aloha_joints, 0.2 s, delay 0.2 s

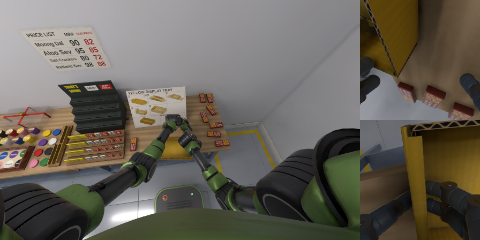R joints -24 -5 90 -33 -97 -57, 415 -130 20, 13 9 -99, 10 99 10, 6, tips 0 -12 144, 12 12 145, -12 11 146. L joints -28 24 53 22 -48 -154, 512 -143 55, -38 -50 -78, 92 -15 -35, 95, tips 0 55 146, 12 -59 145, -12 -54 147. Torso joints 774. Base. Camera 101 -8 945, 52 -6 -85, -12 -99 0
[-0.491, 0.413, 0.930, 0.391, -0.836, -2.692, 0.75, 0.000, 0.055, 0.146, 0.012, -0.059, 0.145, -0.012, -0.054, 0.147, -0.426, -0.090, 1.563, -0.569, -1.689, -1.003, 0.05, 0.000, -0.012, 0.144, 0.012, 0.012, 0.145, -0.012, 0.011, 0.146, 0.774, 0.000, 0.000, 0.000]

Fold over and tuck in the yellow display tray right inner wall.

[-0.497, 0.390, 0.950, 0.387, -0.806, -2.696, 0.71, 0.000, 0.056, 0.146, 0.012, -0.049, 0.148, -0.012, -0.054, 0.147, -0.425, -0.089, 1.564, -0.567, -1.689, -1.004, 0.00, 0.000, -0.009, 0.144, 0.012, 0.010, 0.145, -0.012, 0.009, 0.145, 0.774, 0.000, 0.000, 0.000]
